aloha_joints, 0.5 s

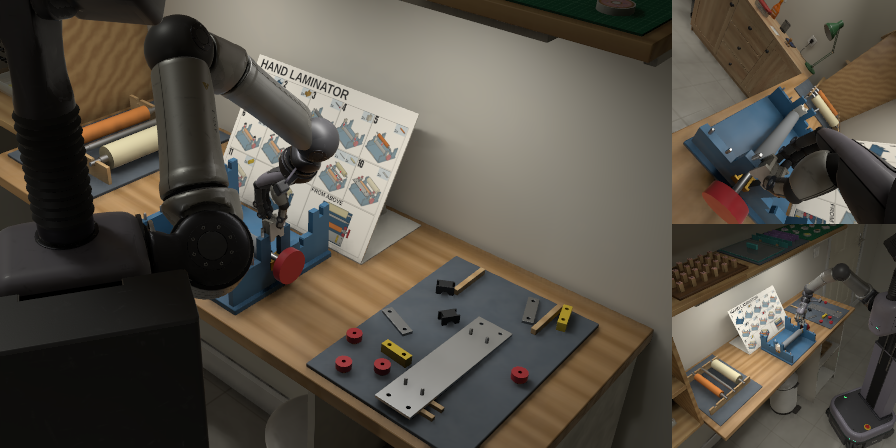R joints 135 -3 -49 115 -93 64 48, 416 -324 1001, -4 -2 -100, 85 53 -5, 16, tips 13 24 105, 18 53 105, 3 53 105, -10 68 102. Torso joints 816. Base. Camera -783 -41 1779, 80 -27 -54, -30 -95 2
[2.356, -0.044, -0.851, 2.008, -1.631, 1.117, 0.845, 0.20, 0.013, 0.024, 0.105, 0.018, 0.053, 0.105, 0.003, 0.053, 0.105, -0.010, 0.068, 0.102, 0.816, 0.000, 0.000, 0.000]

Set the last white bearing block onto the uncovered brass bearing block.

[2.319, -0.021, -0.824, 2.007, -1.589, 1.091, 0.800, 0.02, 0.013, 0.029, 0.104, 0.018, 0.050, 0.105, 0.003, 0.051, 0.104, -0.010, 0.068, 0.102, 0.816, 0.000, 0.000, 0.000]
